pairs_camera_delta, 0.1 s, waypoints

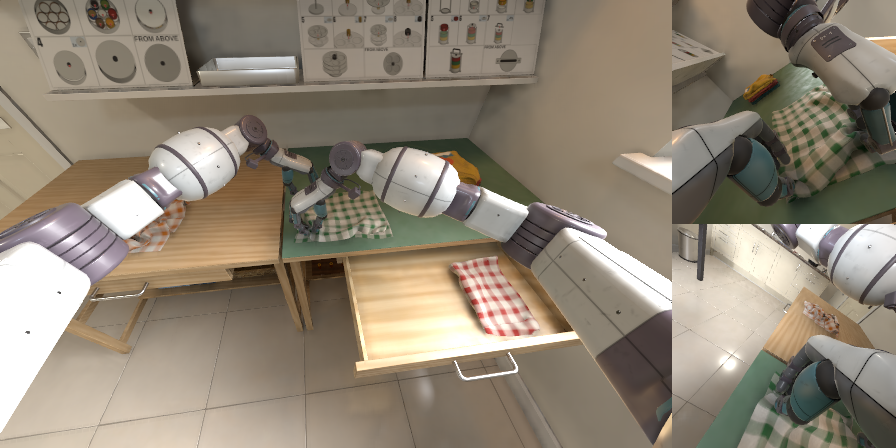R -79 14 695, 0 71 71, -99 8 -8, 7, tips 21 45 153, 30 72 154, 6 73 154. L -115 -112 791, 7 68 73, -97 21 -10, 22, tips 21 -37 153, 30 -79 154, 6 -79 154. Base. Head -9 46. Camera 1323, 0 -70 -72

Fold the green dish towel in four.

R: position x=-1 y=+0 z=+0 rotation rx=+0.0 ry=+0.1 rz=-0.2 grip=+10 thumb thumb_x=+0 thumb_y=-7 thumb_z=+0 index index_x=+0 index_y=+6 index_z=+0 middle middle_x=+0 middle_y=+5 middle_z=+0 | L: position x=-2 y=+3 z=+3 rotation rx=+0.5 ry=+0.6 rz=-0.4 grip=+6 thumb thumb_x=+0 thumb_y=+4 thumb_z=+0 index index_x=+0 index_y=-6 index_z=+0 middle middle_x=+0 middle_y=-5 middle_z=+0 | base forward=-1 left=+0 turn_left=+0.0 | head pan=-0.1 tilt=+0.0
